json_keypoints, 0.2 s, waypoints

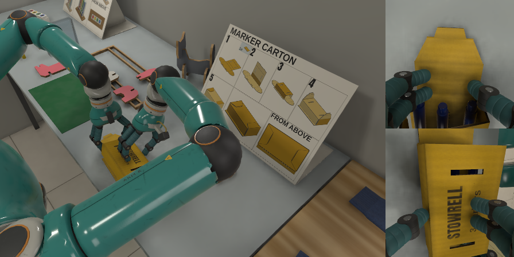R 418 -10 57, -44 11 -89, -89 5 45, 47, tips 0 -33 146, 12 32 146, -12 31 146. L 408 95 20, -2 -12 -99, 99 -14 -1, 40, tips 0 29 145, 12 -29 145, -12 -28 147. Base. Camera 158 -535 712, 47 52 -71, 74 -68 -1
{"right": {"points": [471.4, -24.2, 163.2, 448.0, -12.3, 41.4, 388.1, -8.6, 71.9], "thumb": [0.0, -32.9, 145.7], "index": [11.5, 31.5, 146.1], "middle": [-11.5, 31.4, 146.5]}, "left": {"points": [410.8, 109.1, 138.8, 437.8, 91.1, 19.4, 377.9, 99.3, 19.9], "thumb": [0.0, 29.1, 145.0], "index": [11.5, -29.3, 145.2], "middle": [-11.5, -27.6, 146.8]}, "base": [0.0, 0.0, 0.000]}

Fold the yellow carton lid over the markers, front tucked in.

{"right": {"points": [472.8, -23.3, 161.4, 449.1, -11.3, 39.8, 389.6, -7.7, 70.1], "thumb": [0.0, -33.3, 145.7], "index": [11.5, 31.2, 146.4], "middle": [-11.5, 31.6, 147.0]}, "left": {"points": [412.1, 109.8, 126.7, 437.4, 91.9, 7.1, 378.9, 99.9, 8.1], "thumb": [0.0, 29.7, 145.6], "index": [11.5, -27.0, 147.6], "middle": [-11.5, -27.9, 146.8]}, "base": [-0.3, -0.6, 0.000]}
